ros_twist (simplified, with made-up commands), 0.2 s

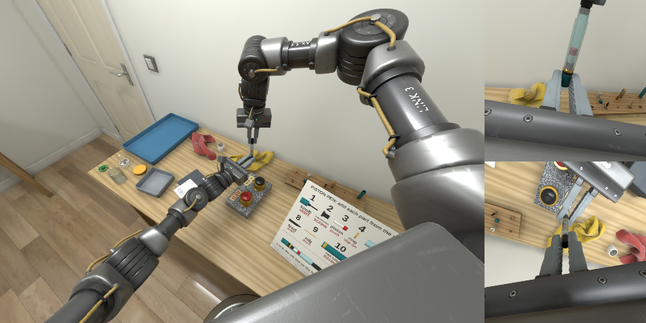R 598 -239 293, 1 0 -100, 33 94 0, 10. L 598 -237 193, 43 -90 0, -90 -43 0, 12. Base. Head -20 48. Camera 125 -27 748, 63 -23 -74, -34 -94 0

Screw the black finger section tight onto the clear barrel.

right_twist: {linear: {x: 0.000, y: 0.000, z: 0.000}, angular: {x: 0.00, y: 0.00, z: 0.00}}
right_gripper: {position: 0.000}
left_twist: {linear: {x: 0.000, y: 0.000, z: 0.000}, angular: {x: 0.00, y: 0.00, z: 0.00}}
left_gripper: {position: 0.000}
cmd_vel: {linear: {x: 0.000, y: 0.000}, angular: {z: 0.00}}
head: {pan: 0.00, tilt: 0.00}
